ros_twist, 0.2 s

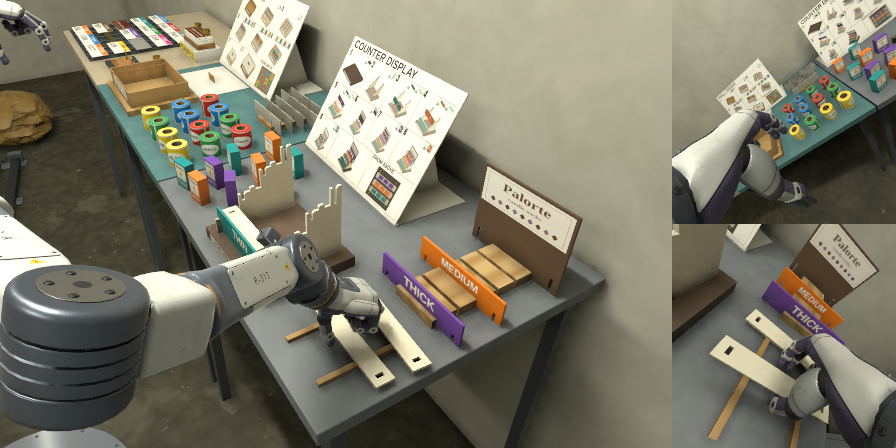R 431 -540 21, 0 0 -100, 93 -37 0, 45, tips 15 16 125, 23 77 126, 7 76 126, -10 40 66, -22 39 60. L 483 395 273, 16 -7 -98, -91 37 -18, 76, tips 15 -1 125, 24 -92 125, 6 -92 125, -10 -40 66, -21 -39 59. Base. Camera -48 -876 664, 65 48 -59, 60 -80 0

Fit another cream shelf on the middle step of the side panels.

right_twist: {linear: {x: 0.001, y: 0.000, z: -0.011}, angular: {x: 0.00, y: 0.00, z: 0.00}}
right_gripper: {position: 0.043}
right_thumb: {thumb_x: 0.000, thumb_y: 0.018, thumb_z: 0.000}
right_index: {index_x: 0.000, index_y: -0.015, index_z: 0.000}
right_middle: {middle_x: 0.000, middle_y: -0.015, middle_z: 0.000}
right_ring: {ring_x: 0.000, ring_y: 0.000, ring_z: 0.000}
right_little: {little_x: 0.000, little_y: 0.000, little_z: 0.000}
left_twist: {linear: {x: 0.000, y: 0.000, z: 0.000}, angular: {x: 0.00, y: 0.00, z: 0.00}}
left_gripper: {position: 0.076}
left_thumb: {thumb_x: 0.000, thumb_y: 0.000, thumb_z: 0.000}
left_index: {index_x: 0.000, index_y: 0.000, index_z: 0.000}
left_middle: {middle_x: 0.000, middle_y: 0.000, middle_z: 0.000}
left_ring: {ring_x: 0.000, ring_y: 0.000, ring_z: 0.000}
left_little: {little_x: 0.000, little_y: 0.000, little_z: 0.000}
cmd_vel: {linear: {x: 0.000, y: 0.000}, angular: {z: 0.00}}
